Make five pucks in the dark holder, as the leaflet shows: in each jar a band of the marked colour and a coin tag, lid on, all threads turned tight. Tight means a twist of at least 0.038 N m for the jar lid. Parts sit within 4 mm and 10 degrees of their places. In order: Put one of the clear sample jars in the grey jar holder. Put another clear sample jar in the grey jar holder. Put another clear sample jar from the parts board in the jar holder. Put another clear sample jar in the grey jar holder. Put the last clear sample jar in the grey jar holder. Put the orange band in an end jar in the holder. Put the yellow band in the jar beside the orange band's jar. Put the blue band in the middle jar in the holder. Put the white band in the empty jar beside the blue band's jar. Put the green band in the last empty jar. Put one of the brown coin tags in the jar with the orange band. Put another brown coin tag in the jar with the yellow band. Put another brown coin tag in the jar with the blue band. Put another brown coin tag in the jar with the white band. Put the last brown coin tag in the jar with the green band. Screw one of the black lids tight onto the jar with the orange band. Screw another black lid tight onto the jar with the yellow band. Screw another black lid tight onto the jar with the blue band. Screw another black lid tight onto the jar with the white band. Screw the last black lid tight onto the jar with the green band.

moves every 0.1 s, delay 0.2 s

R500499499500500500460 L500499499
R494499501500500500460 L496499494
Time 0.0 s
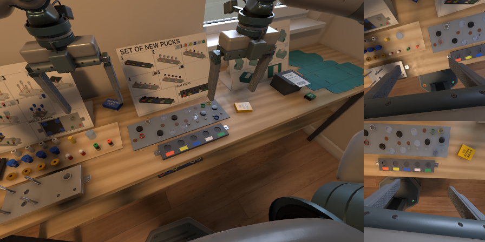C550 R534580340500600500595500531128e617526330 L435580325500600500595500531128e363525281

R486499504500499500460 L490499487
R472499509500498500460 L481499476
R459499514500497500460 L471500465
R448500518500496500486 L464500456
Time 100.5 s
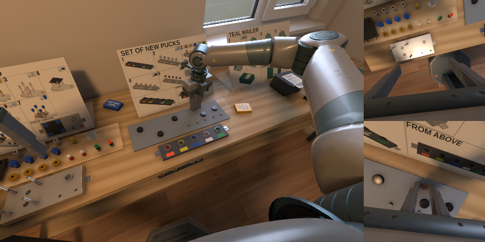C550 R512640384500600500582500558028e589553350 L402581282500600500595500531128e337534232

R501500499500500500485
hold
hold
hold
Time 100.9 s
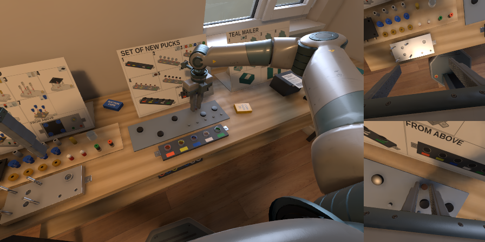C550 R513640384500600500582500558017e589553350 L402581282500600500595500531128e337534233

hold
R500499499500500500495
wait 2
R501490499
R503481496
R510473485
R518472471
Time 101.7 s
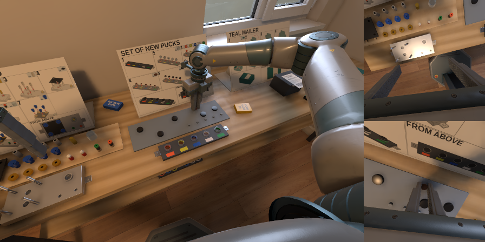C550 R513639383500600500582500558017e589553350 L402581282500600500595500531128e337534232

R527479458
R533488450
R536496445e544496477
R537499444
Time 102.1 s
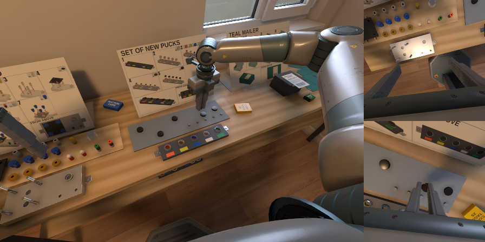C550 R517631376500600501582499558017e597549347 L402581282500600500595500531128e337534232

R534502448
R529504454
R521509467
R513512479
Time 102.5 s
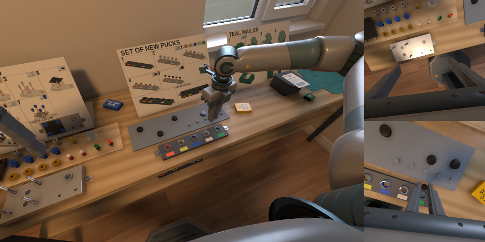C550 R529630358500600501582499558017e611548339 L402581283500600500595500531128e337534233

R506510490
hold
R501502498
hold
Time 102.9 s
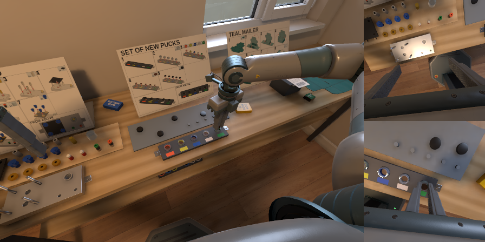C550 R535634350500600500582500558017e617550335 L402581283500600500595500531128e337534233

hold
hold
R500501499
R500502499
R500502499
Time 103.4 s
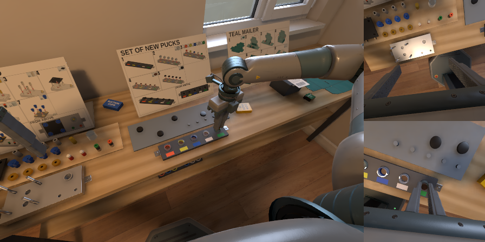C550 R535634350500600500582500558017e617550335 L402581283500600500595500531128e337534233

R500501499500500500510
R500500499500500500508
hold
hold
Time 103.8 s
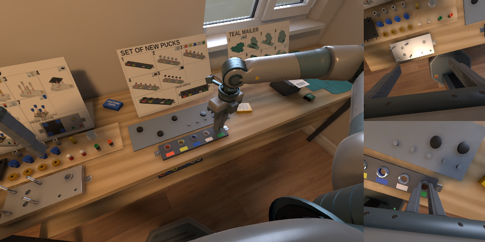C550 R535635350500600500582500558022e617551335 L402581283500600500595500531128e337534233

hold
hold
R498492501500499500500
R493485502500498500500
R479483508500495500500
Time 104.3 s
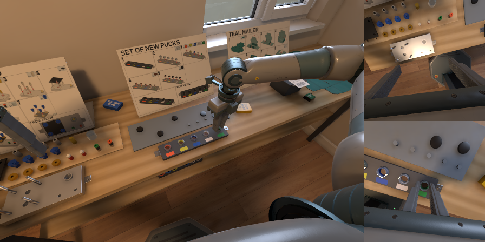C550 R535635350500600500582500558025e617551335 L402581283500600500595500531128e337534233

R464487512500493500513e466490523
R451493517500490500500e452492530
R444496520500489500500
R441499521500488500500
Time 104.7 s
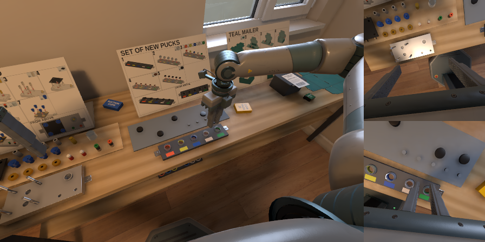C550 R527630353500600500578500562038e612549339 L402581283500600500595500531128e336534233

R441499521501488501500
R441499521501488501500
R442499521501489501500
R448504519501490501500
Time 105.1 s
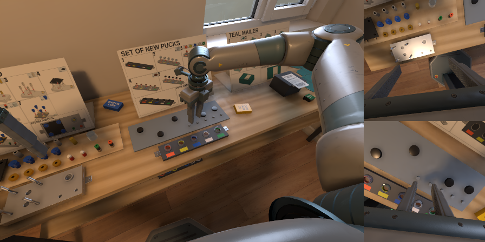C550 R510631359501600499570500572038e593548348 L402582283500600500595500531128e337534233

R456509516501491501500e455505511
R471514510501493500500
R484515506
R494511502
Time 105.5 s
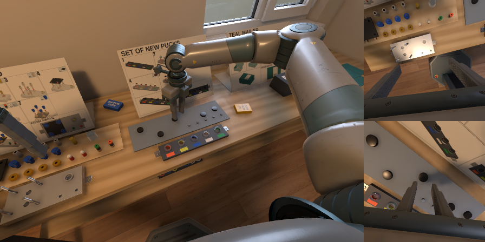C550 R490633366500600500560500580038e575549354 L402582282500600500595500531128e337534233

hold
R500501500500500501500
hold
hold
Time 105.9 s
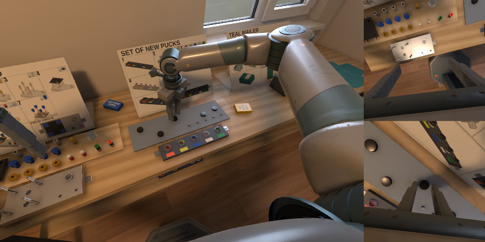C550 R487636367500600500558500582038e570551354 L402581282500600500595500531128e337534232

R501499499
hold
hold
R502499499
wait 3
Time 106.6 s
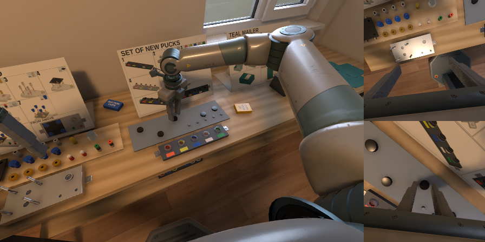C550 R487636367500600500558500582038e570551354 L402581282500600500595500531128e337534232

R501504499
R501508499
R501510499
R501509499
R501506500
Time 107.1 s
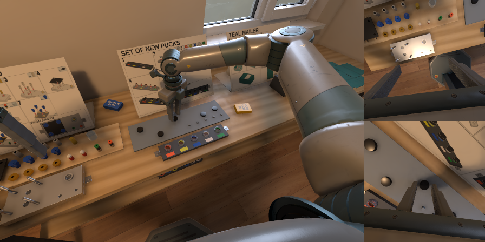C550 R487637367500600500558500582038e570552354 L402581282500600500595500531128e337534233

hold
hold
R501499499
R501499499500500500479
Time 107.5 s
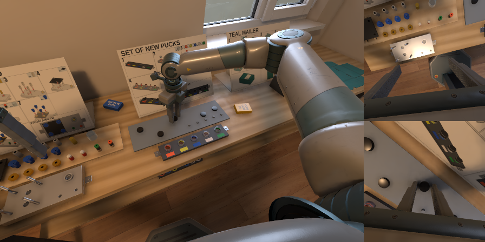C550 R488640367500600500558500582038e570554354 L402581282500600500595500531128e337534232

hold
hold
hold
hold
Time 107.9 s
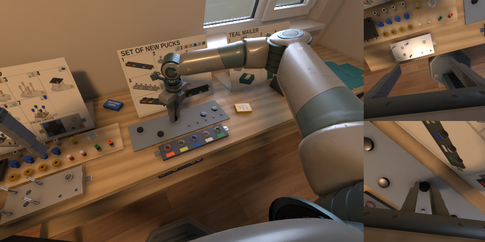C550 R488640367500600500558500582028e570554354 L402581282500600500595500531128e337534233

hold
R501490498500499500500
R500481495500498500500
R498473482501493500500
R496472466500487500500
R495479451500482500500
R494488441499480500500e493492501
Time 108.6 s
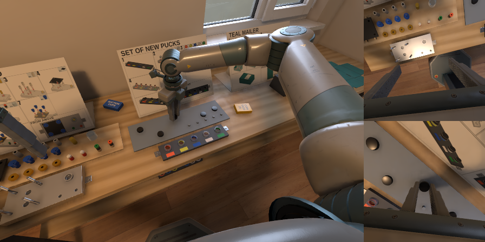C550 R487635365500600500555500583028e570551354 L402581282500600500595500531128e337534232

R493496435499479500500e488496502
R492499434499479500500e481496502
R493501438499480500500e478500502
R494504447499483500500
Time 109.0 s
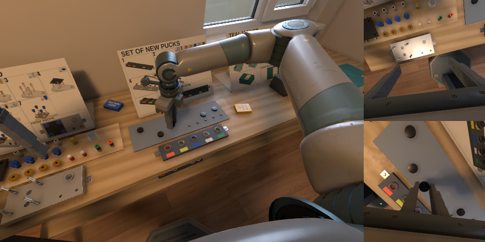C550 R485631347500600501536499593028e569548355 L402582283500600500595500531128e337534233

R496508462499488500500
R498512476499492500500
R500510488
hold
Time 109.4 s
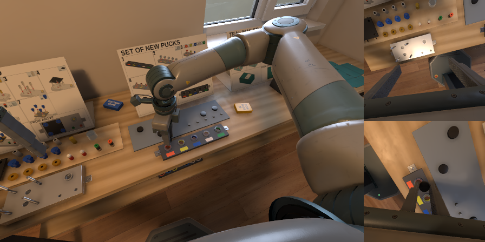C550 R483631329500600500516500599028e562547355 L402581283500600500595500531128e337534233

hold
hold
hold
R501501499
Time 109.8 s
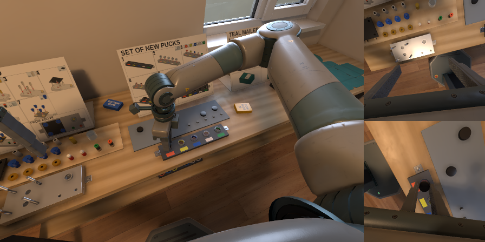C550 R483633326500600500512500599028e561549355 L402581283500600500595500531128e337534233

R501503499
R501504499
R501505500
hold
hold
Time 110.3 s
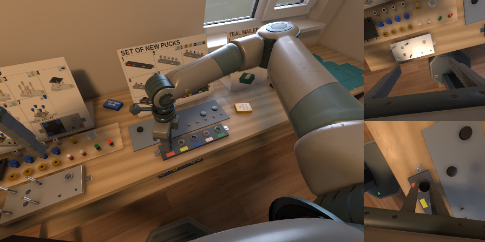C550 R483634325500600500512500599028e561550355 L402581283500600500595500531128e337534233

hold
R501499499
R501497499
hold
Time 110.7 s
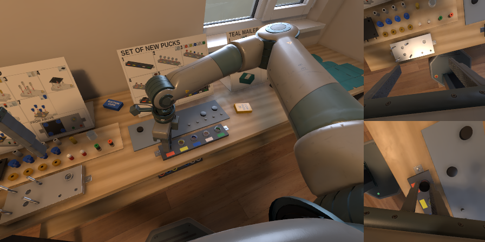C550 R483635326500600500512500599028e561550356 L402581283500600500595500531128e337534233

R500498500
R500500500
R501503500
hold
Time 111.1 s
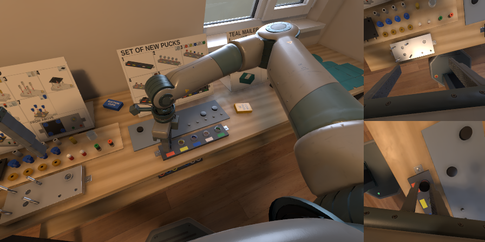C550 R483634326500600500512500599028e560550355 L402581283500600500595500531128e337534233

hold
hold
hold
R501502499500505500500
R501503499500514500500
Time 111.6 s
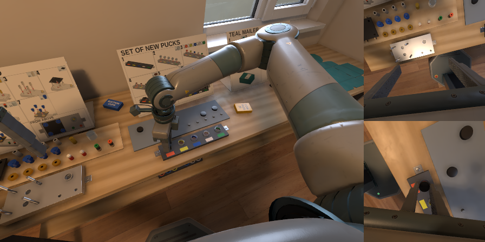C550 R483635326500600500512500599028e560551355 L402581283500600500595500531128e337534233

R500503499500532500500
R500502499500549500500
R500502499500561500500e500508501
R500502499500566500500
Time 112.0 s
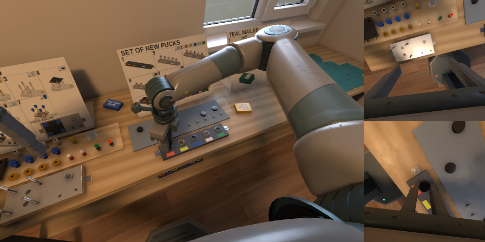C550 R483636326500600500534500594028e560551356 L402581283500600500595500531128e337534233

R500502499500568500500
R501502499500568500500e501507500
R501502499500568501500
R501502499500568501500
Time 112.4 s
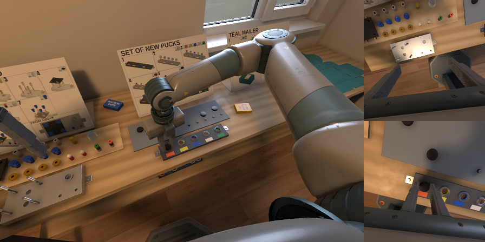C550 R482636326501600500590500545028e560554356 L402581283500600500595500531128e337534233

R501502499500569500500
R500502499500569500500
R500502499500569500500e501510500
R501502500500568500500
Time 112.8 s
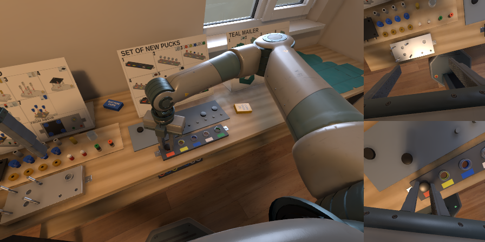C550 R482636326500600500594500467028e561556356 L402581283500600500595500531128e337534233

R501502500500568501500
R501502500500568501500e502509499
R501502500500569500500
R501502500500569500500
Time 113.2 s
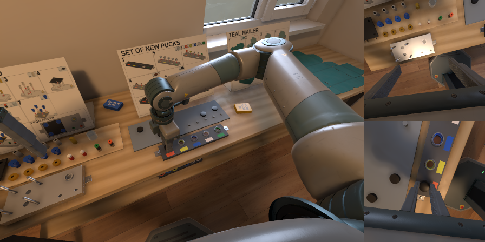C550 R482636326500600500551500414028e561559356 L402581283500600500595500531128e337534233

R501502500500569500500
R501502499500568500500e500509499
R501502499500568500500
R501502499500568500500
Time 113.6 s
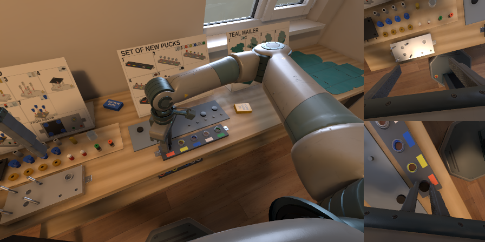C550 R482637326500600500464500407028e562562355 L402581283500600500595500531128e337534233

R501502499500569500500
R502502499500569500500e503511499
R502502499500568500500
R502502499500565500500
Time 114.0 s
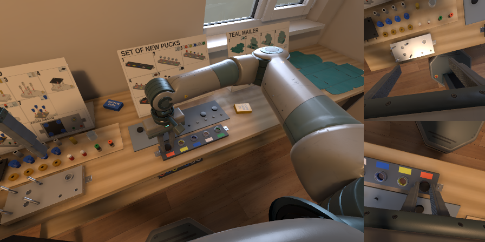C550 R482637326500600500408500460028e562565355 L402581283500600500595500531128e337534233

R501502499500546500500
R501502499500525500500
hold
hold
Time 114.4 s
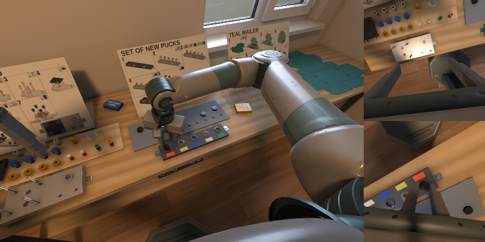C550 R482637326500600500402500522028e562568355 L402581283500600500595500531128e337534233

hold
hold
R501500499
R501499499500500500510
R501499499500500500508
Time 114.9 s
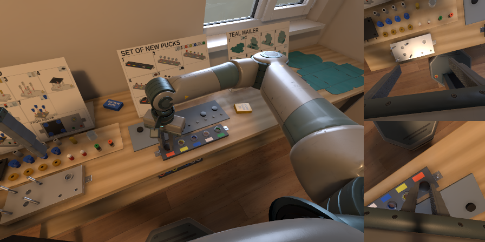C550 R482637326500600500404500530028e562568355 L402581283500600500595500531128e337534233

hold
hold
R501499499500496500500
R501499499500478500500
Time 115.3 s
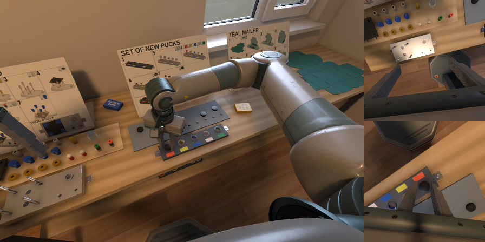C550 R483637326500600500405500530036e562568354 L402581283500600500595500531128e337534233

R501499499500457500500e499492501
R501499500500442501500
R501499500500435501500
R502500499500433500500
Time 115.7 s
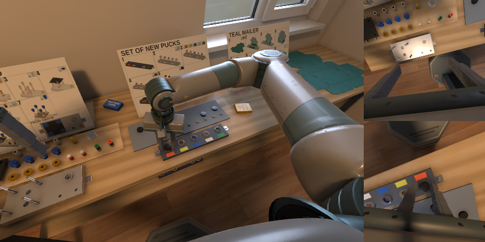C550 R482637326500600500400500500036e562567355 L402581283500600500595500531128e337534233

R501499499500432500500e498490501
R501499499500432500500
R501499499500433500500
R501500499500433500500
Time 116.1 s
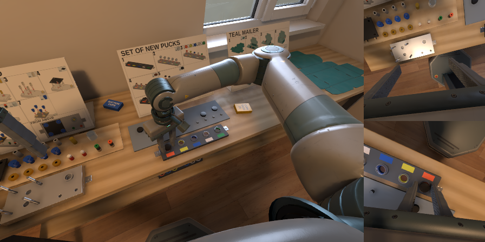C550 R483637326500600500430500429036e562565355 L402581283500600500595500531128e337534233

R501499499500436500500e500492501
R501499500500454500500
R501499500500476500482
hold
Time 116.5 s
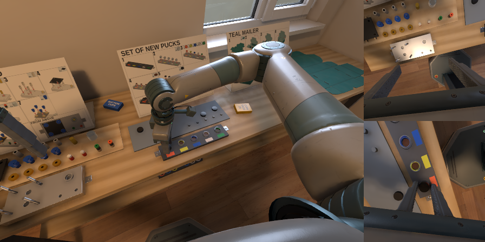C550 R483637326500600500499500400036e561562355 L402581283500600500595500531128e337534233

hold
hold
R501500499500502501500
R501502498500511501500
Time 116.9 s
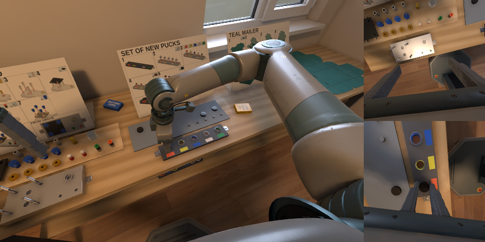C550 R483637326500600500512500401028e561561355 L402581283500600500595500531128e337534233

R501504498500523500500
R500505497500541500500
R499504497499557500500e497511499
R498504497499567501500e499511499
